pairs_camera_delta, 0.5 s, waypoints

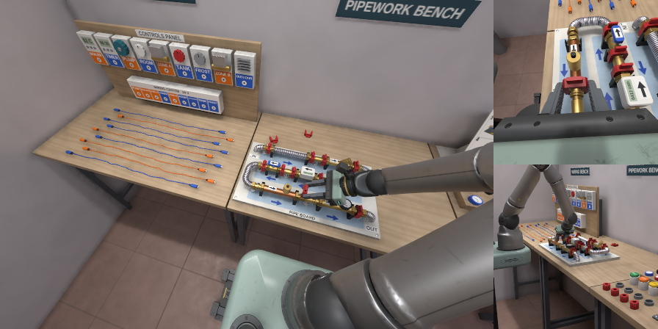R 220 94 670, -74 20 64, 28 -78 56, 39. Base. Camera 707, 0 -59 -81

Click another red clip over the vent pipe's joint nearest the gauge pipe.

position x=+1 y=+19 z=+25 rotation rx=-0.1 ry=+0.1 rz=+0.0 grip=-39 | base forward=+0 left=+0 turn_left=+0.0
